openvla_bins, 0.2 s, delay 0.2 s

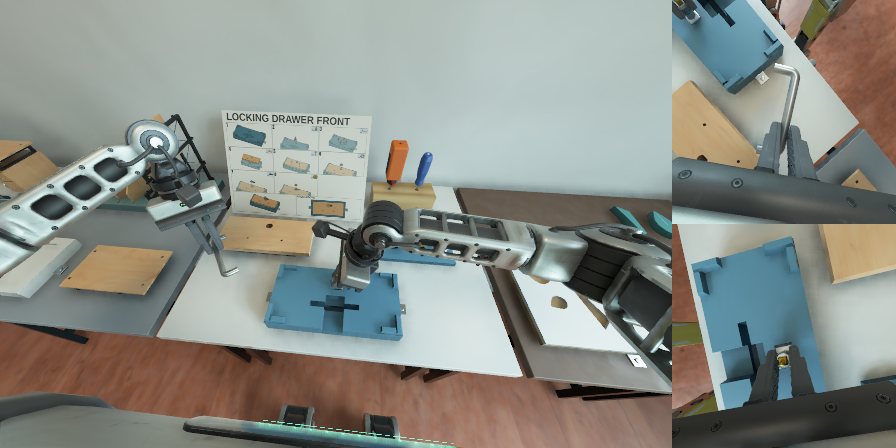R 2 125 505, -34 59 73, 9 -75 65, 14. L -252 44 461, 18 83 52, -85 40 -34, 10. Base. Camera 533, 0 -65 -76

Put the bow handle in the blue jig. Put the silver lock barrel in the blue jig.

128 130 130 128 128 128 0 128 128 128 128 128 128 0 128 128 128
